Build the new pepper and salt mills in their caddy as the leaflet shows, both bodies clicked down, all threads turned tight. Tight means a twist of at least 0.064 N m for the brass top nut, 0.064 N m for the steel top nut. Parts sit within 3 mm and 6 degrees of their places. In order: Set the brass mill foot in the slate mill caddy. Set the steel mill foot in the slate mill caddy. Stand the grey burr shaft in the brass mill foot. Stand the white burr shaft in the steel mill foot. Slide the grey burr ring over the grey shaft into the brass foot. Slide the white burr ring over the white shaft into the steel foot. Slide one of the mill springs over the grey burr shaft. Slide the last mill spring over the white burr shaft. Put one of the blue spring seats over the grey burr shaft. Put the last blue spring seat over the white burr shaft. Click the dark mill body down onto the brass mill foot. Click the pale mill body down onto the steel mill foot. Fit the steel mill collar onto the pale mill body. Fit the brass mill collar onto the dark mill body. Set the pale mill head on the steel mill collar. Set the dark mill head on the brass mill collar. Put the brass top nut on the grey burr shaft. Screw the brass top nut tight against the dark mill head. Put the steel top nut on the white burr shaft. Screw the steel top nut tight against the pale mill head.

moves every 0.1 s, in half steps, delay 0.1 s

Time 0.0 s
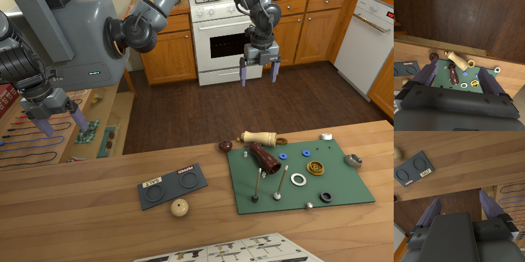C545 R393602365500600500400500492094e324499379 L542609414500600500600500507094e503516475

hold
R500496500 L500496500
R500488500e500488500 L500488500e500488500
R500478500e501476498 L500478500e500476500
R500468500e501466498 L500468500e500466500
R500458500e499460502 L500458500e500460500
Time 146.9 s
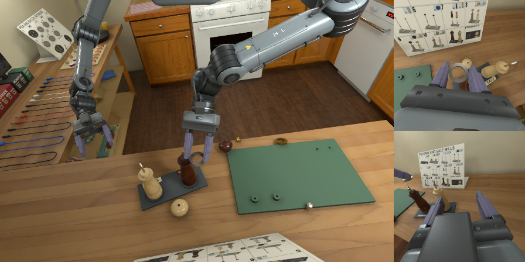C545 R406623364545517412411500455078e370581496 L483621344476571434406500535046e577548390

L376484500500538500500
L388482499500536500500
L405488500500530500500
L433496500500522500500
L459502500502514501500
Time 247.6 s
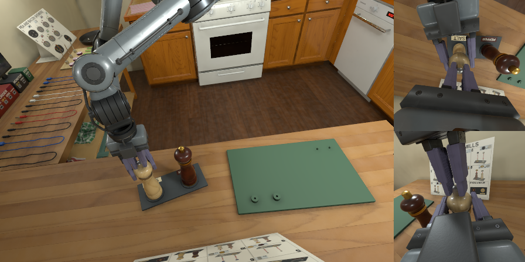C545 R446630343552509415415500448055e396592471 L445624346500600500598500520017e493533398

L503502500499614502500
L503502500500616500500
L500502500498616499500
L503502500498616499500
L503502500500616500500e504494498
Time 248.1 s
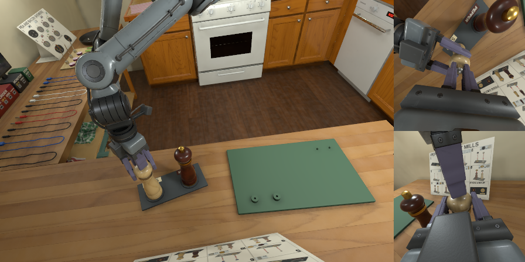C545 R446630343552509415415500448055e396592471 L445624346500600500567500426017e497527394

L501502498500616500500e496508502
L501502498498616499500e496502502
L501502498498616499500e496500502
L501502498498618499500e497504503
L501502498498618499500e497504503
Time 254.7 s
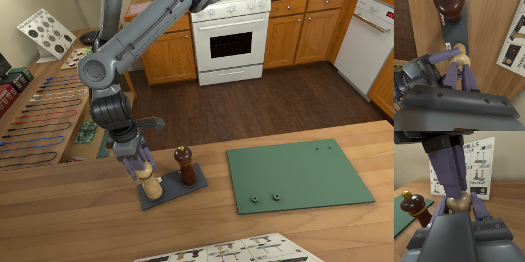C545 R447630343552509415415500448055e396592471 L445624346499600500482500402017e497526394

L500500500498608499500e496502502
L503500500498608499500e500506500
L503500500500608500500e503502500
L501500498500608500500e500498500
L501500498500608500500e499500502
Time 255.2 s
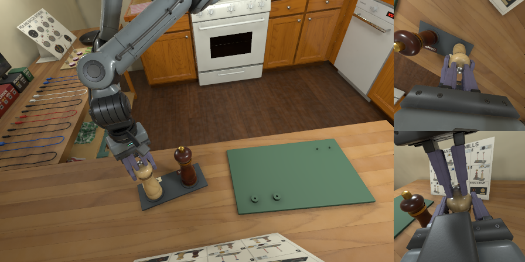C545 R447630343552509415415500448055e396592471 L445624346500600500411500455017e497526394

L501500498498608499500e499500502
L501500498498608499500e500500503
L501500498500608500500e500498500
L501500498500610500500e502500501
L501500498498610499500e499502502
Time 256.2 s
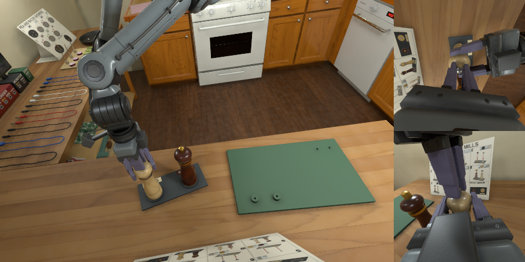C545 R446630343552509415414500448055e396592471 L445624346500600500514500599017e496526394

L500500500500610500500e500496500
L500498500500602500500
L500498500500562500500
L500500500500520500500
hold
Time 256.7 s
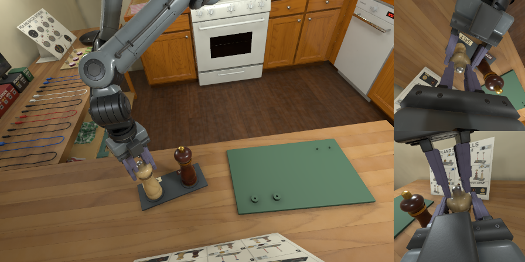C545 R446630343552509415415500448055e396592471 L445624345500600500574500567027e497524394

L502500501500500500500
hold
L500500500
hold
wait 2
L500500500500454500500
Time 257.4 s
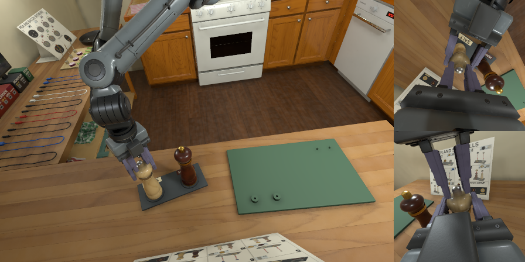C545 R446630343552509415415500448055e396592471 L445624346500600500574500567027e497524394

L500500500500406500500
L500502500500392500500e492534509
L500500500500392500500
L500500503500392500500
L502500501500390500500e491518508
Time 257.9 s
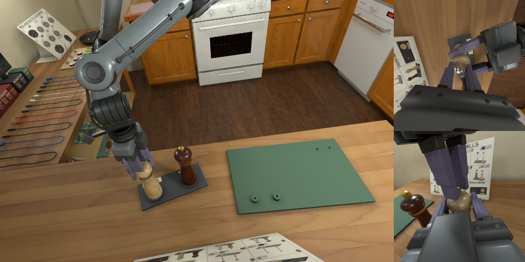C545 R446630343552509415415500448055e396592471 L445624345500600500497500600027e496530395

L502502501501390498500e491508511
L500500500501392498500e493498505
L500500500498392499500e500500500
L501500498498390499500e502500501
L500500500500390500500e500498500
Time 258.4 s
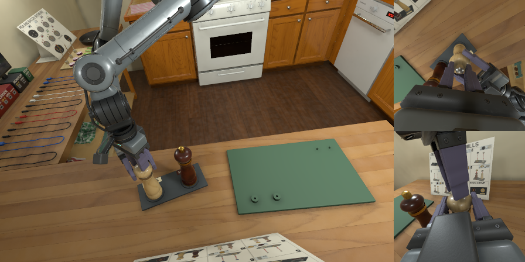C545 R446630343552509415415500448055e396592471 L445624346500600500412500547027e494532397

L499498502500392500500e500498500
L500500500500392500500e500500500
L500502500500390500500e500500500
L500500500500390500500e500500500
L500500500500390500500e501500498
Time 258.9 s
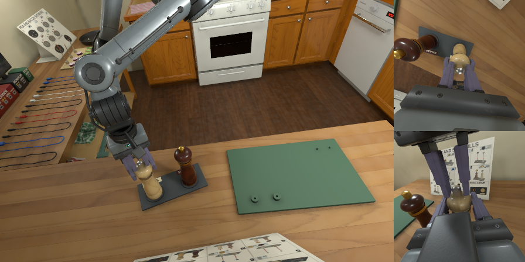C545 R446630343552509415415500448055e396592471 L445624346500600500421500439027e494532397

L500500500500390500500e500500500
L500500500500392500500e500500500
L500500500500392500500e500502500
L502500501500390500500e500504500
L502500501500390500500e498502499
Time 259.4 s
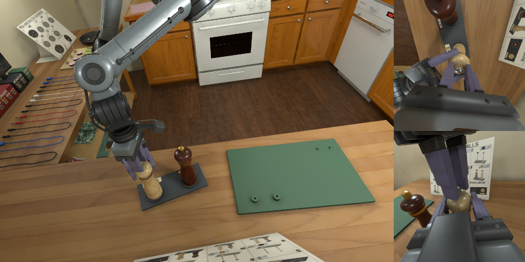C545 R446630343552509415415500448055e396592471 L445624346500600500503500400027e494532397

L500500500500390500500e500498500
L499502502500392500500e500498500
L499500502500392500473e500500500
L502500501500390500500e500504500
L501500498500398500500e499502502
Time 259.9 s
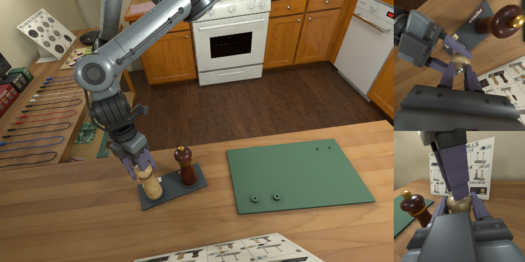C545 R446630343552509415415500448055e396592471 L445624346500600500593500462027e494532397

L500500500500436500500
hold
hold
hold
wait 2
L500500500500546500500
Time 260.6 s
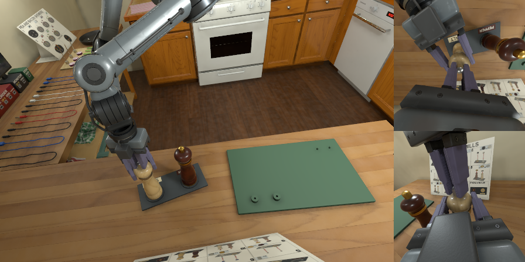C545 R447630343552509415415500448055e396592471 L445624346500600500599500489017e494532397

L500500500500592500500
L500500500500606500500
L500500500500608500500
L502500501501608498500
L502500501501608498500e502486501
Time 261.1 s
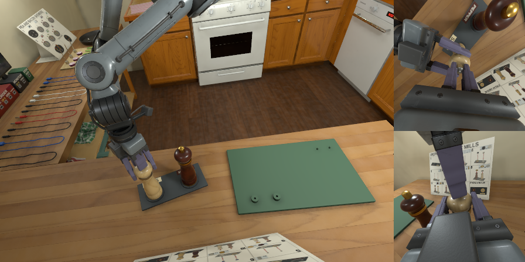C545 R447630343552509415415500448055e396592471 L445624346500600500565500424017e496528394

L502500501500608500500e501498498
L503500500500608500500e501502498
L501500498500608500500e500500500
L501500498500608500500e500498500
L501500498498608499500e496504502
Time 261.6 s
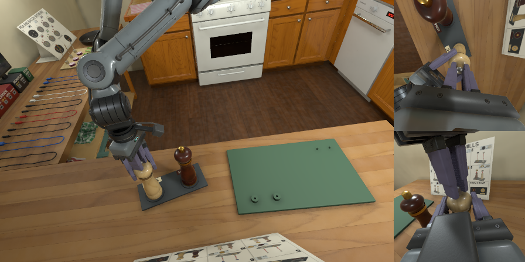C545 R447630343552509415415500448055e396592471 L445624346499600500467500406017e497526394

L501500498498608499500e497502503
L501500498498608499500e500496500
L501500498500608500500e500498500
L501500498500608500500e500498500
L501500498498608499500e497504503
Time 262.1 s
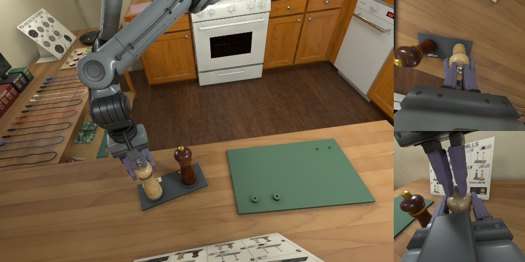C545 R446630343552509415414500448055e396592471 L445624346500600500402500480017e497526394

L501500498498608499500e497504503
L501500498500608500500e500498500
L501500498500610500500e500500500
L501500498498610499500e499502502
L500500500498608499500e497502503
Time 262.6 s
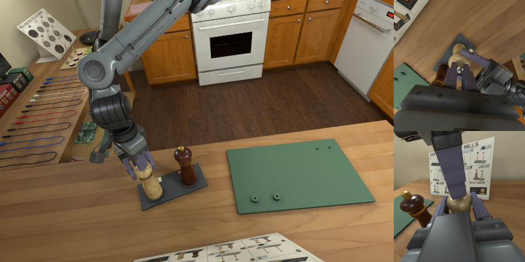C545 R446630343552509415414500448055e396592471 L445624346500600501433499574017e497526394

L500500500500608500500e499498502
L500500500500608500500e500496500
L500500500500608500510e502496501
L500500500500608500500e499502502
L500500500500602500500
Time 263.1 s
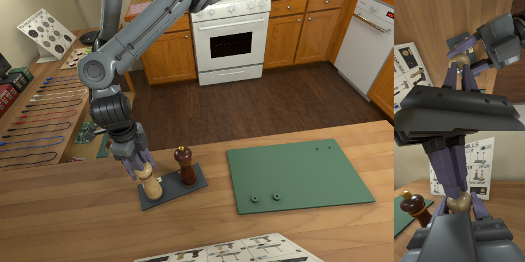C545 R446630343552509415414500448055e396592471 L445624346500600500539500592017e497526394

L500500500500562500500
L500500500500522500500
hold
hold
hold
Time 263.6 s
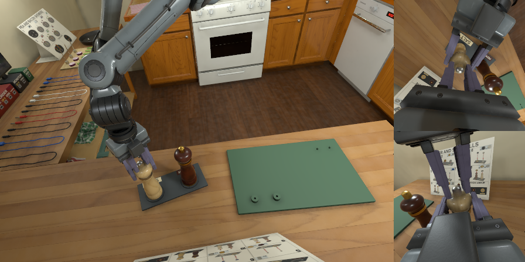C545 R446630343552509415415500448055e396592471 L445624345500600500571500570027e497525394

hold
L500500500500452500500
L500500500500406500500
L502500501500392500500
L500500503500392500500
L500500500500392500500
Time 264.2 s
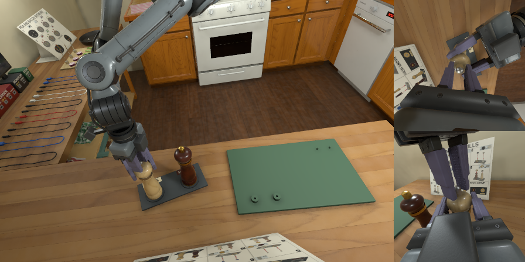C545 R446630343552509415415500448055e396592471 L445624345500600500513500599027e496528394

L500502500501392498500
L502502501501390498500e490510510
L499500504500390500500e508496493
L501498498498392499500e505494497
L500500500500392500500e500500500
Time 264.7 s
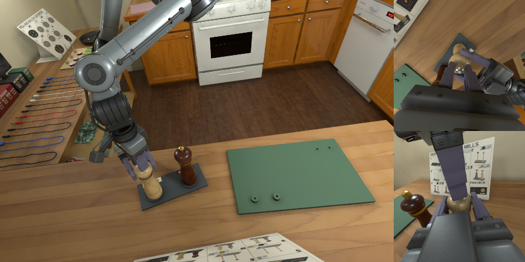C545 R447630343552509415415500448055e396592471 L445624346500600500420500560027e494532397

L500500500500390500500e499502502
L501500498500390500500e500502500
L499500502500392500500e501500498
L500500500500390500500e498500499
L500500500500390500500e500500500
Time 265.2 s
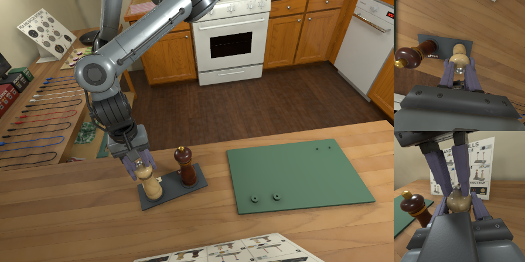C545 R447630343552509415415500448055e396592471 L445624346500600500408500462027e494532397

L499502502500392500500e499502502
L500502500500392500500e500500500
L500500500500390500500e501498498
L500498500500390500500e500498500
L500500500500390500500e499500502
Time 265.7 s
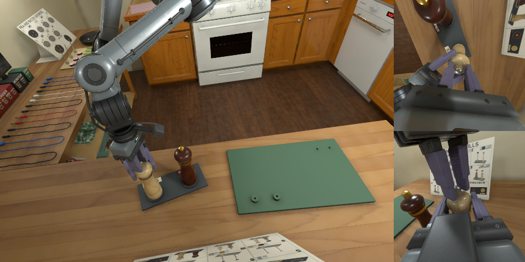C545 R446630343552509415415500448055e396592471 L445624345500600500498500400027e494532397

L500500500500390500500e499500502
L502500501502392501500e501500498
L502500501502390501500e503500497
L500500500500390500474e498500499
L499500502500392500500e496504502
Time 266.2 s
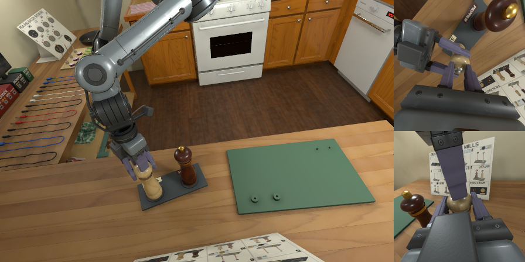C545 R447630343552509415415500448055e396592471 L445624346500600500585500448027e494532397

L500500500500398500500e490510510
L500502500500436500500
L499500502
L501498498500498500500
hold
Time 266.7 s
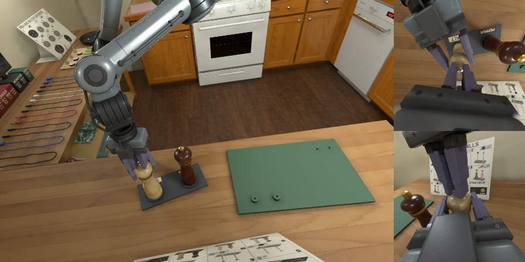C545 R447630343552509415415500448055e396592471 L445624346500600500600500494017e493534398

L500500500
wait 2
L500500500500546500500
L500500500500592500500e515478481
L500498500500606500500
L500498500500608500500
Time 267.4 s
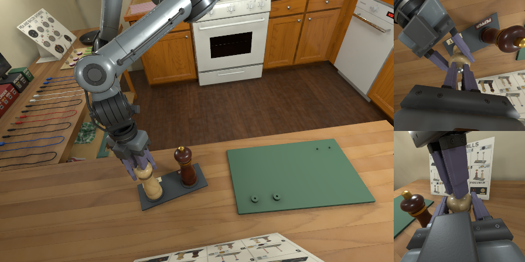C545 R447630343552509415415500448055e396592471 L445624346500600500592500461017e495532396

L500498500500608500500
L501498498500608500500
L501500498498608499500e501490498
L501500498498608499500e499502502
L500500500500606500500e499504502
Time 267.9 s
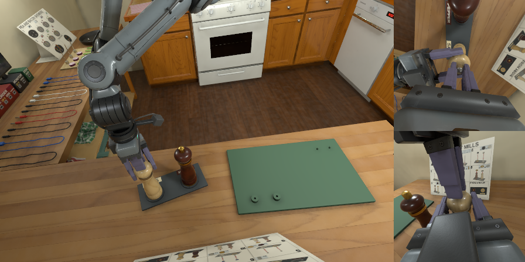C545 R447630343552509415415500448055e396592471 L445624346500600500513500401017e497526394

L501498498500608500500e499502502
L501500498498608499500e499498502
L501500498498608499500e499498502
L501500498500610500500e499502502
L501500498500610500500e500498500
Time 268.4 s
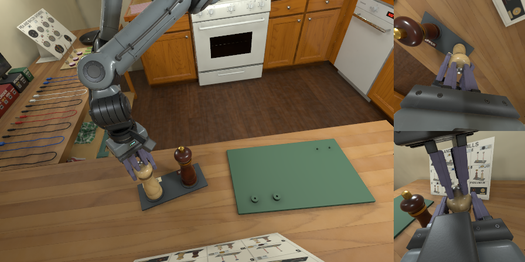C545 R447630343552509415415500448055e396592471 L445625346500600500422500438017e496527394

L500500500498608499500e500494500
L500500500498608499500e500498500
L501500498500608500500e499504502
L501498498500608500500e497502500
L501498498500608500500e499500502
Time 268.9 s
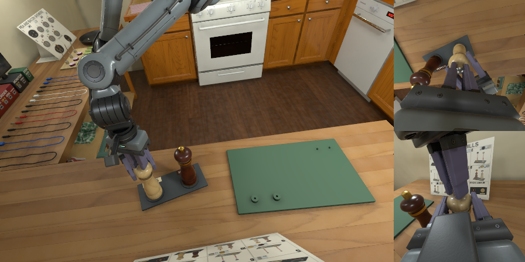C545 R446630343552509415414500448055e396592471 L445625346500600500411500546017e496526394

L500500500500608500500e497502500
L500500500500608500500e500498500
L500500500500610500500e500496500
L501498498498610499500e500500503
L501498498498608499510e499502502
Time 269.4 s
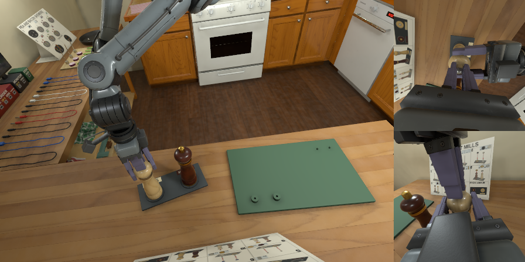C545 R446630343552509415414500448055e396592471 L445625346500600501484499599017e496526394

L501500498500608500509e500500500
L500498500500602500500
L500498500500562500500
hold
L500502503500502500500
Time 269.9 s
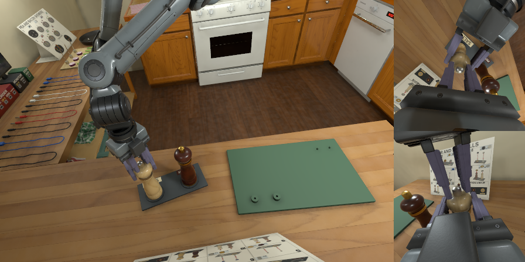C545 R446630343552509415415500448055e396592471 L445624345500600500567500574026e497524394

hold
hold
hold
L500500500500454500500
L500500500500408500500e494532508
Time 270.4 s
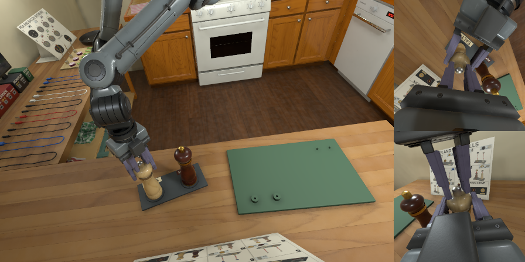C545 R446630343552509415415500448055e396592471 L445624346500600500564500577026e497524394

L500502500500392500500
L500502500500390500500
L500500500500390500500
L500500503500392500500e493512505
L500500503500392500500e501502498
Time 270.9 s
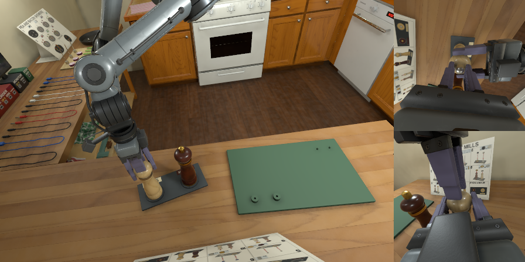C545 R446630343552509415415500448055e396592471 L445624346500600500466500594026e494532397

L500500500500392500500e500498500
L498500499500390500500e496498502
L500500500500390500500e499502502
L502500501500392500500e503502497
L500500500500392500500e501498498
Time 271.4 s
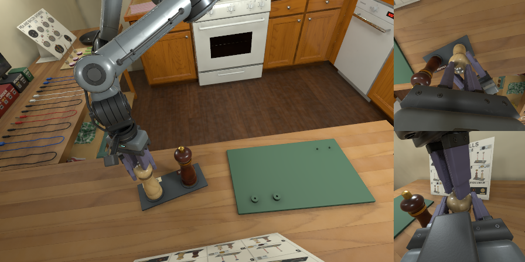C545 R446630343552509415415500448055e396592471 L445624346500600500402500518026e494532397

L500500500500390500500e500500500
L499500502500390500500e496502502
L500502500500390500500e497500500
L500500500500392500500e501498498
L500500500500392500500e500498500
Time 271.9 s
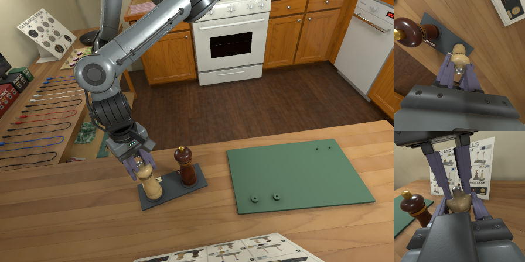C545 R446630343552509415415500448055e396592471 L445625346500600500435500424026e494532397

L500500500500390500500e499500502
L500500500500390500500e501498498
L503500500500390500500e501498496
L502500501500390500500e500500500
L500500500500390500500e500500503
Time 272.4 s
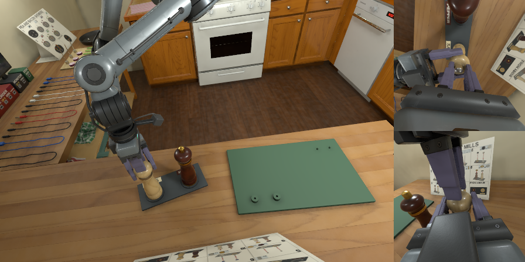C545 R446630343552509415415500448055e396592471 L445624346500600500533500406026e494532397

L500500500500392500500e499502502
L500500500500390500474e499500502
L500500500500390500500e497500503
L499500502500398500500
L499500502500436500500
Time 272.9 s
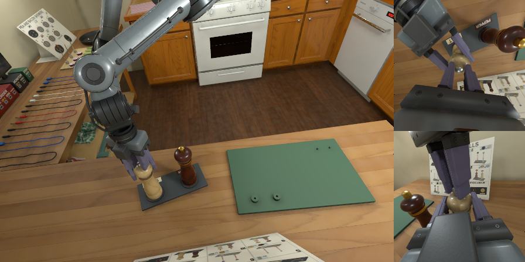C545 R446630343552509415415500448055e396592471 L445624345500600500598500481026e494532397

hold
hold
hold
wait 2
L500500500500546500500
L500500500500592500500
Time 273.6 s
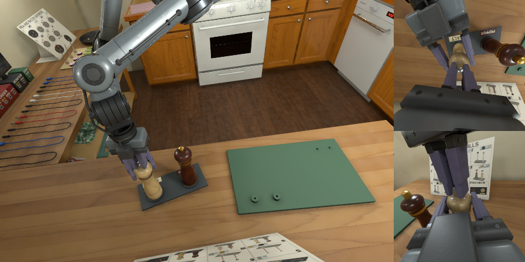C545 R446630343552509415415500448055e396592471 L445624346500600500600500499017e492534399

L501500498502606501500e523468478
L500500500500608500500
L502500501500608500500
L502500501500608500500e504490495
L503500500500608500500e503502500
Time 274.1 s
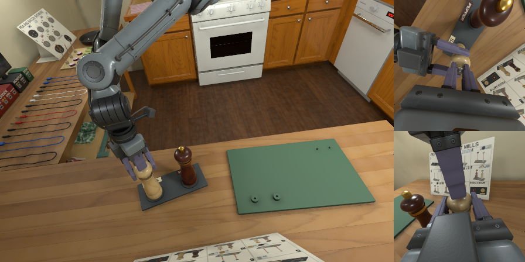C545 R447630343552509415415500448055e396592471 L445624346500600500547500412017e497526394

L503500500500608500500e500504500
L501500498498608499500e497500500
L501500498498608499500e497498500
L500500500498608499500e499500502
L501500498498608499500e499502502
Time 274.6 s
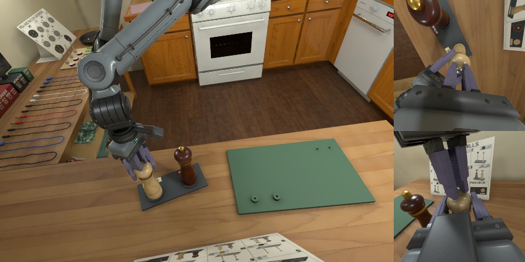C545 R447630343552509415415500448055e396592471 L445624346500600500448500414017e497527394

L501500498500608500500e499502502
L501500498500608500500e500498500
L501500498498608499500e499500502
L501500498498608499500e499502502
L501500498500608500500e502498501
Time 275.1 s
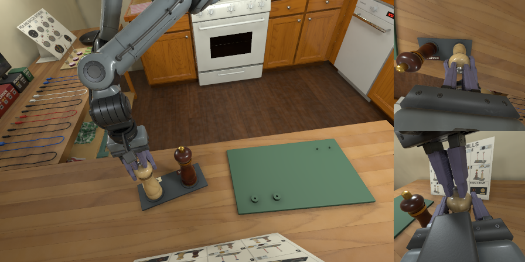C545 R447630343552509415414500448055e396592471 L445625346500600500400500501017e496527394

L501500498500610500500e500498500
L501500498498610499500e500500503
L500500500498608499500e497504503
L501500498500608500500e497502500
L501500498500608500500e500498500
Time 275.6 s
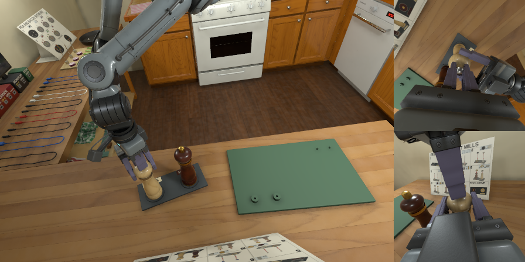C545 R446630343552509415414500448055e396592471 L445625346500600500441500581017e496527394

L500500500500608500500e502496501
L500500500500610500500e500498500
L500500500500610500500e499502502
L500500500500602500500e500498500
L499500502500564500500
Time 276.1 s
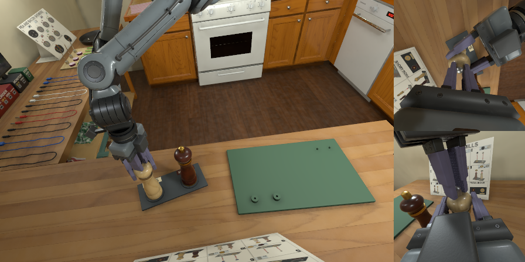C545 R446630343551509415414500449055e396592471 L445625346500600500539500592018e496527394

L499500502500524500500
L500500500
hold
hold
L500500500500502500510
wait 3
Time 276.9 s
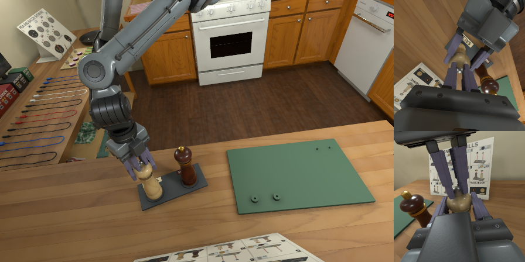C545 R446630343551509415414500449055e396592471 L445625346500600500563500577017e496526394

hold
L499500502500500500500
hold
hold
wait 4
R499500502500500500523 L500482500
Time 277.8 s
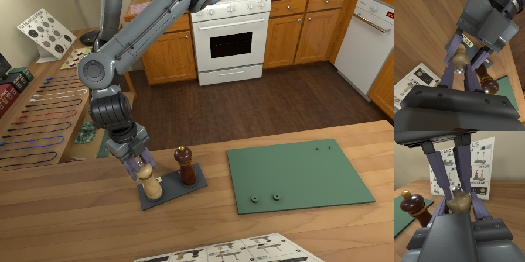C545 R446630343552509415415500448055e396592471 L445625346500600500564500577027e496526394

L503462500
R500500500 L505450497
L513448497
L526454493
R499500502 L541464487
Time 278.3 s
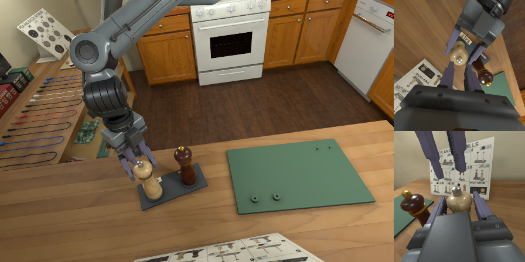C545 R446630343552509415415500448072e395592471 L447613345500600500564500577027e500517391

R492500514 L560472479
R482500532 L570476477
R466500558 L561480482
R454500576 L542488490
R448502584 L518494497
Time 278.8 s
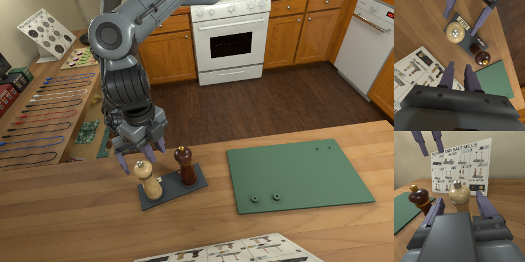C545 R441630352552509415414500448078e391593478 L462606340500600500564500577027e515508385

R454500576 L506498499
R465498556
R475498537
R491500518
hold
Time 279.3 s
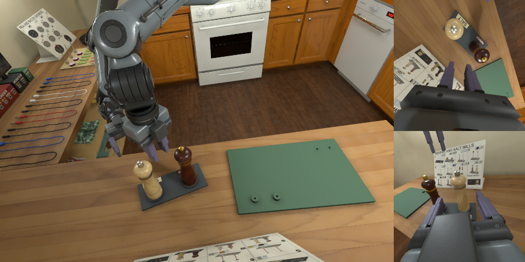C545 R431630369552509415414500448078e381590496 L464606340500600500564500577027e518507384

R501500498
hold
hold
R500500500
hold
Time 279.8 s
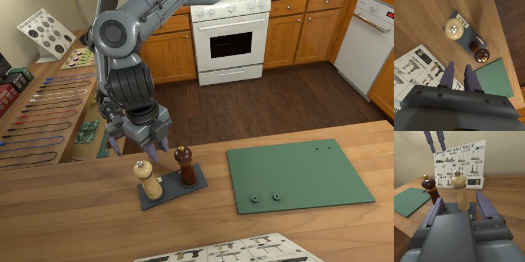C545 R431630369552509415415500448078e381590496 L464606340500600500564500577027e518507384

hold
hold
hold
hold
